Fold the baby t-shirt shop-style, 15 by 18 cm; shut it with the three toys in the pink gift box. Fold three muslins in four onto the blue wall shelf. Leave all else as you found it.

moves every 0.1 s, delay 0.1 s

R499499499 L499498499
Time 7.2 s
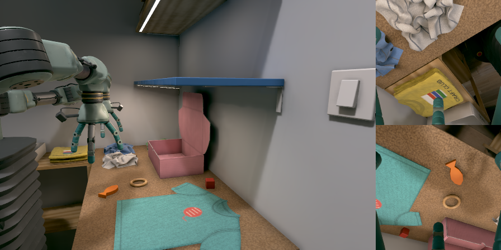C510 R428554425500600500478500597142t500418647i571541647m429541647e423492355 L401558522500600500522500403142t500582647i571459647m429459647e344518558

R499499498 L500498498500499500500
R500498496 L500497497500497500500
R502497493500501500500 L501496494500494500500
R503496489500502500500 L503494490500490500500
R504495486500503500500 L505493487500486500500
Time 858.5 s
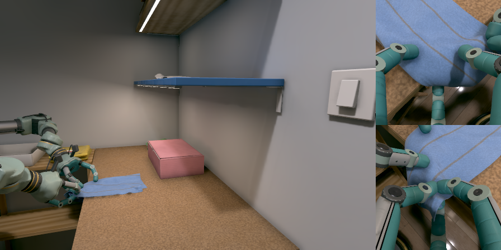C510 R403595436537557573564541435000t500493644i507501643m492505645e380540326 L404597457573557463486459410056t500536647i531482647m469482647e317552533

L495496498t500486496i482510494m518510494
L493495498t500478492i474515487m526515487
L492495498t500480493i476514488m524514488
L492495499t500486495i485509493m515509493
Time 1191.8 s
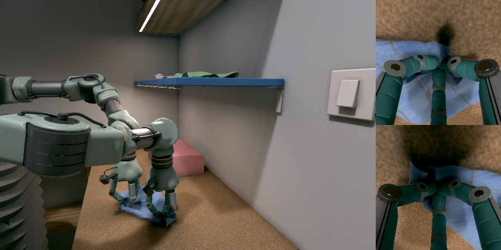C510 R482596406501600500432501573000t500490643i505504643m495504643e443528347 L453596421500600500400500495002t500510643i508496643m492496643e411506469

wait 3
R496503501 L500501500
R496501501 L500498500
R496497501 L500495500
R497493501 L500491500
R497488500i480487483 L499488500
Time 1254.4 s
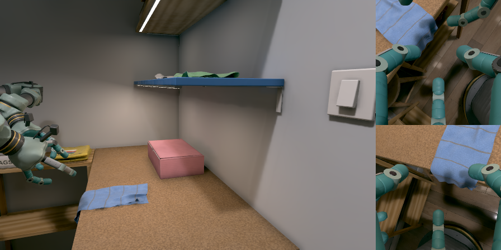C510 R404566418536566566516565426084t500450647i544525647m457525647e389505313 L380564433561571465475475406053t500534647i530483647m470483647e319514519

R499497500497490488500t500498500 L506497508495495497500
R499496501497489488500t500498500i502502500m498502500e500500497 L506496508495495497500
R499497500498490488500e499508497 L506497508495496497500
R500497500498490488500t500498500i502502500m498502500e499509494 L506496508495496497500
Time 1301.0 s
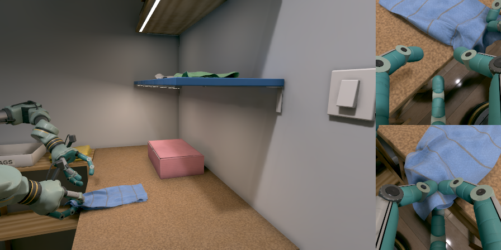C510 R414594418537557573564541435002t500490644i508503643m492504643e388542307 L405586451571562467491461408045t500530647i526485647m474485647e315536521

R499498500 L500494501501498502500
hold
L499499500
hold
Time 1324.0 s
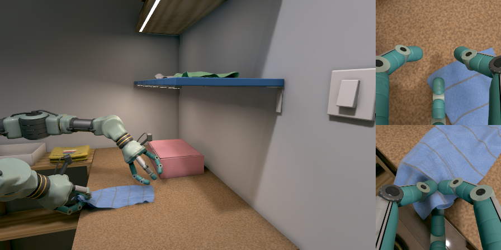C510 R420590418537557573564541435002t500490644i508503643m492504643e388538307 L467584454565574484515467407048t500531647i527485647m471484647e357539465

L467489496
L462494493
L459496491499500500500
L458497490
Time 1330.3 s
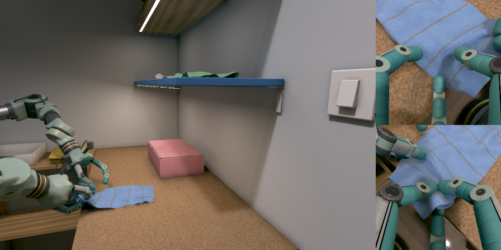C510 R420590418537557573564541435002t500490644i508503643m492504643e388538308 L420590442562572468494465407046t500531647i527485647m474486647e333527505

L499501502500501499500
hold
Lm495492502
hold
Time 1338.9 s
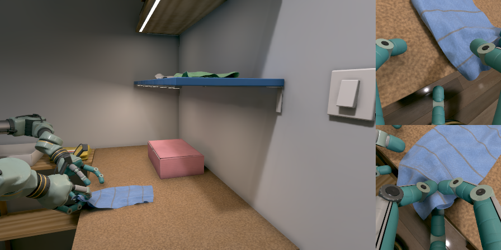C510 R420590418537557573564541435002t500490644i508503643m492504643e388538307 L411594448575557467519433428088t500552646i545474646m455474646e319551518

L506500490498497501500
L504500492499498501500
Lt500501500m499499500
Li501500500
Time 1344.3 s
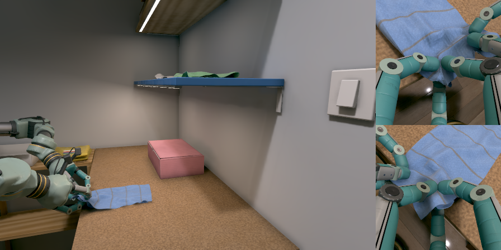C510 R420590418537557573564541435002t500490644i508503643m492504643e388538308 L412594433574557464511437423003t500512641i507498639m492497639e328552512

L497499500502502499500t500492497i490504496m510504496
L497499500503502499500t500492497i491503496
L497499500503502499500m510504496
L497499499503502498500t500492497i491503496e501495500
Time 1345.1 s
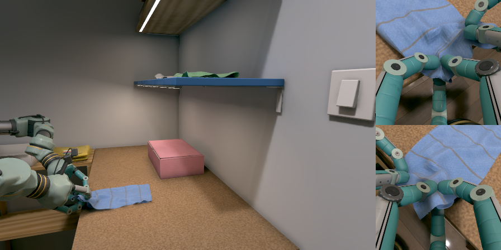C510 R420590418537557573564541435002t500490644i508503643m492504643e388538308 L410594433574557464506442419002t500511644i507498642m492497642e328550512

L496500500502502499500t500482490m521510485
L496500500502502499500i480510485
L497501500502502499500
L497501500502502499500t500482489
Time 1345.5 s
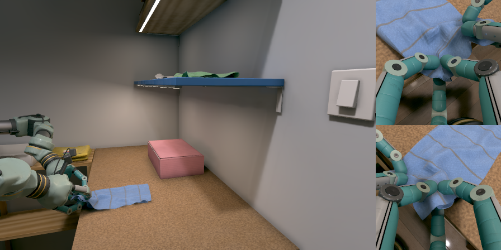C510 R420590418537557573564541435002t500490644i508503643m492503643e388538308 L410594433574557464502444417002t500511644i507498643m492497643e328550512

L497500501502501499500
L497500501
L497500501501500500500
hold
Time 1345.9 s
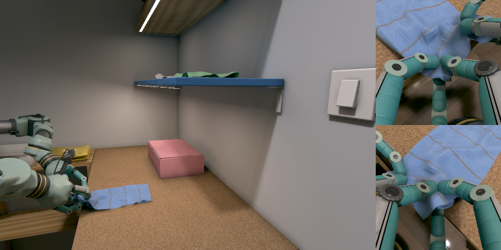C510 R420590418537557573564541435002t500490644i507503643m492503643e388538308 L409595433574557464500446416002t500511644i507498643m492497643e328550512

Rt500517490
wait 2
L498499501501501500500
R499498498 L498499501502502500500
R498497497 L498497502504503499500
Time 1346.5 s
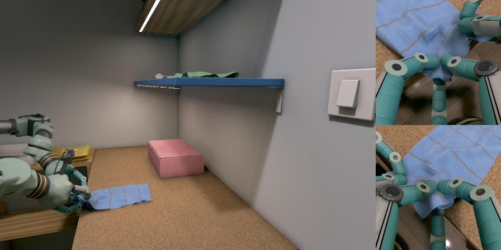C510 R420590418537557573564541435002t500490644i508503643m492503643e388538308 L409595432574557464499447415002t500511644i507498643m492497643e328550512

R498496497 L497496502506505498500
R498493497 L497493502507506497500
R498492496 L497490502507506497500
R498490496 L497488503506505498500
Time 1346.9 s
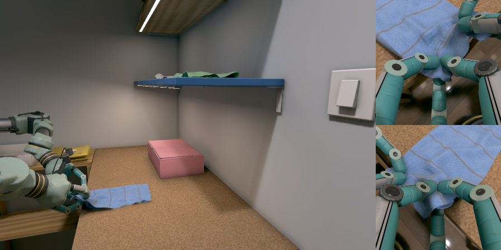C510 R419589417537557573564541435002t500490644i507503643m492503643e388538307 L409593433573557463492453412002t500511644i507498643m492497643e327547512

R499489497 L497486503505504498500
R499487498 L498485504503503498500
R500485498 L499483504
R500482499501501499500 L500480505
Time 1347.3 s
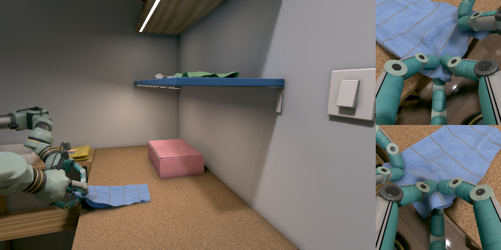C510 R418585417537557573564541435002t500490644i507503643m492503643e387535306 L408588434573557462486459410002t500511644i507498643m492497643e327542513

R501479499 L501475506500500499500
R501475499501501499500 L503472506500499499500e496481502
R502472499501501499500 L504469507499499498500e496478500
R502472499502502499500 L505469507499498498500e497480499
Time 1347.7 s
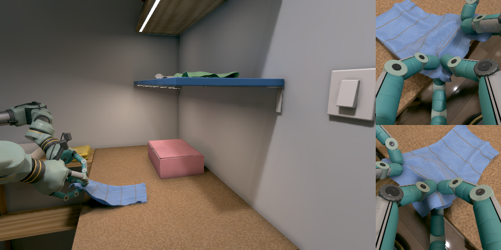C510 R419578417538556573564541435002t500489644i507503643m492503643e386531305 L410579435574556462486458410002t500511644i507498643m492497643e325536514

R502473499502502499500 L505470507
R503473500502502499500 L504471506499498498500
R503473500502502499500e497484500 L504471505499498498500
R503473500502503498500 L504471505499497497500
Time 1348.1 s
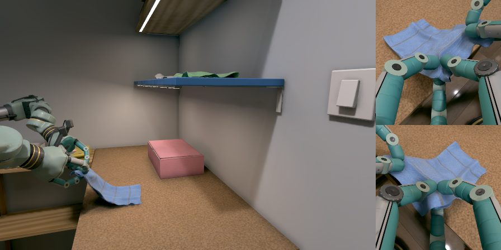C510 R420568418540554574563542435002t500489645i507503643m492503643e385526305 L412568437576554463486458411002t500511644i507498643m492497643e324529514

R503472500503503498500m523489483 L504471505499497497500
R504472500503503498500 L503471505499497497500
R504472500503503498500 L503471505499497497500
R504472500503503498500 L503471505499496496500
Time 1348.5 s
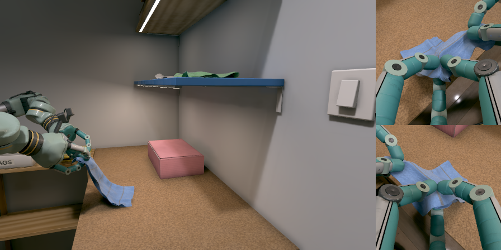C510 R422557419544550575562543435002t500489645i507502643m492503643e384521305 L414558438579550464487457411002t500511644i507498643m492497643e323524513

R504472500503503498500 L503471505498496496500
R504471500503503498500 L503471505498497496500i479510484
R504471500503503498500e496487502 L503471505499497497500e497486498
R503472500503503498500 L503471505499497497500e497485497
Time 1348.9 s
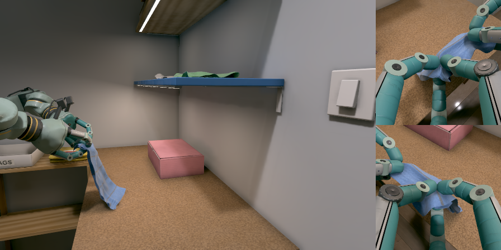C510 R423546420548545575561545434002t500489645i507502643m492503643e383516306 L416546439583545466488455411002t500511644i507498643m492497643e322519513

R503471499 L502471504499497497500
R503471499502502499500 L502471504499497497500
R503471499503502498500 L502471504499497497500
R503472499503503498500 L502471504499498497500
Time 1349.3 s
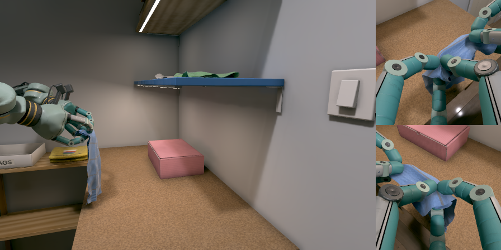C510 R425537420550542575560545434002t500489645i507502643m492503643e382512306 L417537440585542468489455412002t500511644i507498643m492497643e321515512

R503471499502503498500 L501470504499498497500
R502471499502502499500 L501470504499498497500
R502471499502502498500 L501470504499497497500
R502474498502502498500 L501473503
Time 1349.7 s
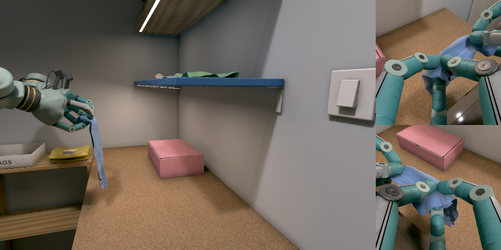C510 R426525421553538575560546434002t500489645i507502643m492503643e380508307 L418526440587538469489454412002t500511644i507498643m492497643e320510510

R502477498502502499500 L500476503499498498500
R502482498e497492502 L500482503
R501488498e497493501 L499488503
R500493498500501499500 L499493503
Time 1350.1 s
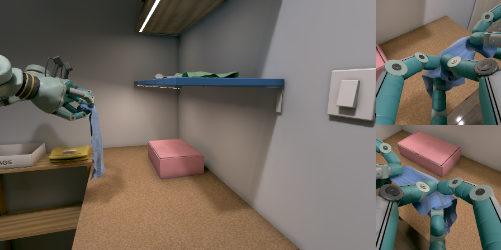C510 R426519421555536575559547435002t500489645i507502643m492503643e379505308 L419519441588537470489453412002t500511644i507498643m492497643e319508510

hold
hold
hold
R500499497
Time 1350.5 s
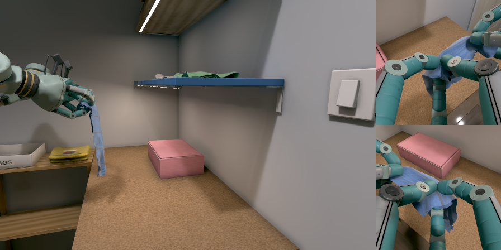C510 R426518421555536575559546434002t500489645i507502643m492503643e379504308 L419519441588536470489453412002t500511644i507498643m492497643e319507509

hold
hold
hold
hold
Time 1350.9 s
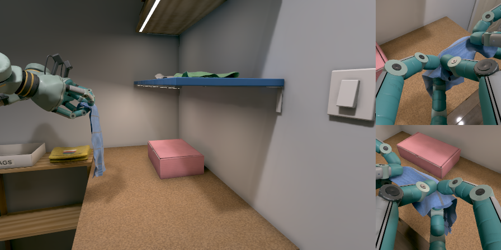C510 R426518421555536575559546434002t500489645i507502643m492503643e379504308 L419518441588536470489453412002t500511644i507498643m492497643e319507509

hold
hold
hold
R501498500 L500496504
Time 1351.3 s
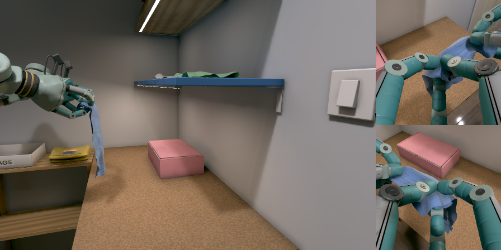C510 R426518421555536575559546434002t500489645i507502643m492503643e379504308 L419519441588536470489453412002t500511644i507498643m492497643e319507509

R502496503 L501495505
hold
L500497503
Rt500518489
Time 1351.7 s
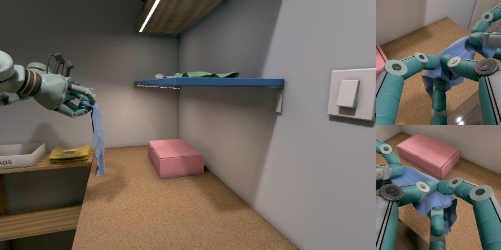C510 R427517422555536575559546434002t500489644i507502643m492503643e379503310 L420518442588536470489453412002t500511644i507498643m492497643e319507509

R500499498
hold
hold
R500497498 L498496502e499496499
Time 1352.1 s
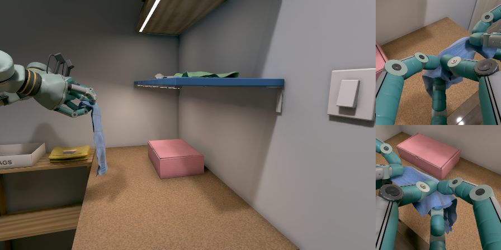C510 R427517422555536575559546434002t500489644i507502643m492503643e379503310 L420518441588536470489453412002t500511644i507498643m492497643e319507509

R500492498e501495501 L498492501e499492499
R499485498e501488501 L498484501e500486500
R499478498e501481501 L498477501e501481500
R499472498e500477501 L498471502e501476499
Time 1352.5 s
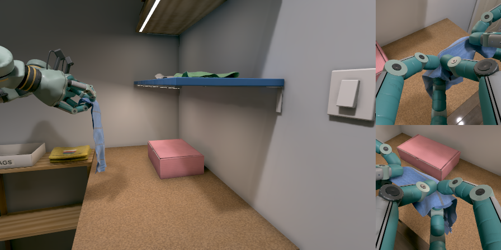C510 R427514422555536575559546434002t500489644i507502643m492503643e379501310 L420514441588536470489453412002t500511644i507498643m492497643e319504509

R500472498e500476501 L499471502e501476499
R500472498e500477501 L499472502e501477499
R500476498e501479501 L499476501e501479500
R499477498e501480501 L498477501e501480500
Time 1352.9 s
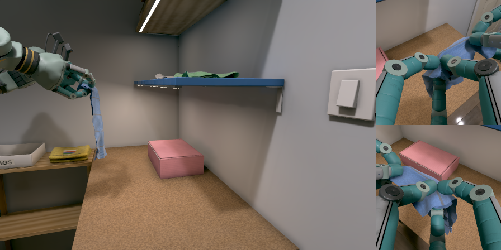C510 R427503422555536575559546434002t500489644i507502643m492503643e378492310 L420504442588536470489453412002t500511644i507498643m492497643e319494509

R499479498e502481500 L498478501e501481500
R499478498e501480500 L498477502e501480500
R499478498e501480501 L499477502e501480500
R500478498e501480501 L499477502e501480500
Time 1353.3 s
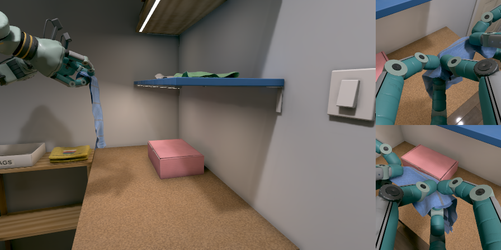C510 R427495422555536575559546434002t500489644i507502643m492503643e378483310 L420496441588536470489453412002t500511644i507498643m492497643e319486509

R500478498e501480501 L498477501e502480500
R500477498e501479501 L498477501e502480500
R499477498e501479501 L498477501e501480500
R499480498e502481500 L498479502e501481501
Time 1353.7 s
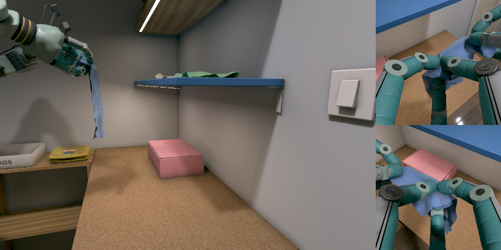C510 R427487422555536575559546434002t500489644i507502643m492503643e378475310 L420487441588536470489453412002t500511644i507498643m492497643e319478509

R499486498e503485500 L498484502e502484501
hold
hold
R500500498
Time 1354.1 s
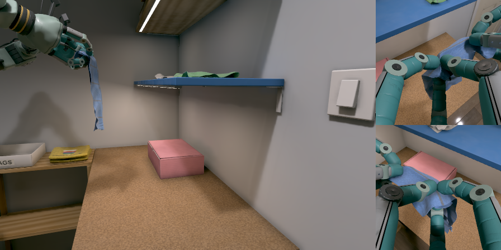C510 R427482422555536575559546434002t500489644i507502643m492503643e379468310 L420483441588536470489453412002t500511644i507498643m492497643e319471509

hold
hold
hold
hold
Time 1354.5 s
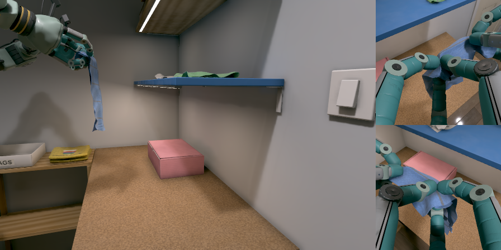C510 R427482422555536575559546434002t500489644i507502643m492503643e379469310 L420483442588536470489453412002t500511644i507498643m492497643e319472509

B503500500
B511500500
B522500500
B533500500
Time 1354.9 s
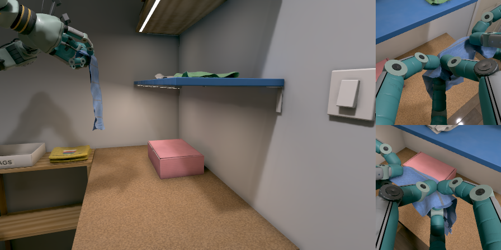C510 R429481423556535575560546434002t500489644i507502643m492503643e381469310 L421482442588536470489454412002t500511644i507498643m492497643e321472510

B541500500
B545500500
B546500501
B544500501
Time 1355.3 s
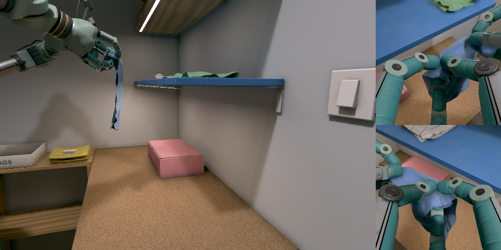C510 R448483429555536575559546434002t500489644i507502643m492503643e396469316 L441484448588537470490453412002t500511644i507498643m492497643e337472514

B538500500
B531500500
B522500500
B511500500
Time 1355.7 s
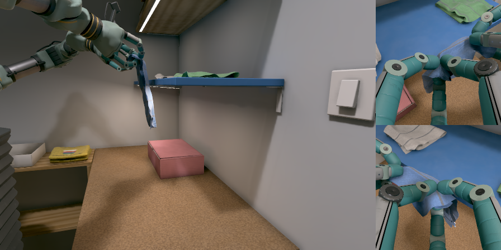C510 R462483434555536575559546434002t500489644i507502643m492503643e412468320 L455483453588537470490453412002t500511644i507498643m492497643e352471520

hold
hold
hold
hold
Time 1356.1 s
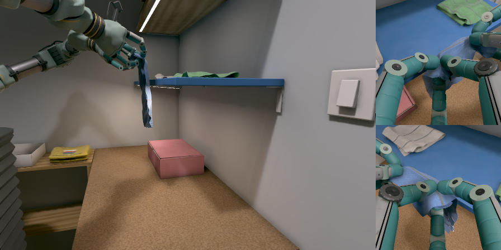C510 R462482434555535575560546434002t500489644i507502643m492503643e415468321 L455482453588536470489453412002t500511644i507498643m492497643e354471521

hold
L502501502500499500500
hold
hold
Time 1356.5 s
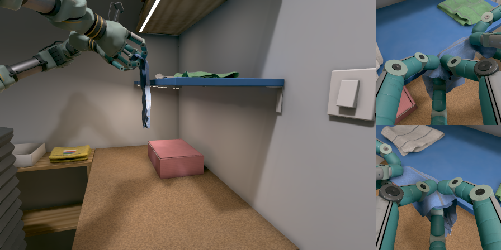C510 R464483434555536575559546434002t500489644i507502643m492503643e415469321 L456483453588536470490453412002t500511644i507498643m492497643e355472521

L497497501
hold
hold
R499499500500500500500 L499499500500500500500
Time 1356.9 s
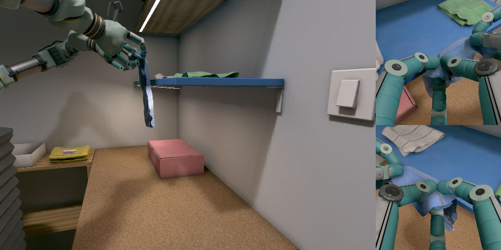C510 R463482434555536575560546434002t500489644i507502643m492503643e415469321 L456483453589536471490454412002t500511644i507498643m492497643e355471521

R499499500
hold
hold
hold
